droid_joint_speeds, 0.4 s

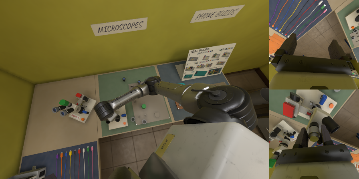R joints 35 15 -66 112 38 -110 168, 364 -11 994, 4 -3 -100, -100 4 -4, 39. L joints 62 85 -74 136 80 -83 51, 325 375 1142, 0 0 -100, 0 -100 0, 94. Torso joints 522. Base. Head -50 69. Camera 196 -43 1645, 23 -28 -93, -77 -64 0

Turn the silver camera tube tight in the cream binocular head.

[0.22, 0.08, -0.25, -0.02, 0.21, 0.18, -0.90, 0.59, -0.01, 0.00, -0.01, 0.00, -0.01, 0.01, 0.00, 0.00, 0.004, 0.000, 0.000, 0.000, 0.00, 0.00]
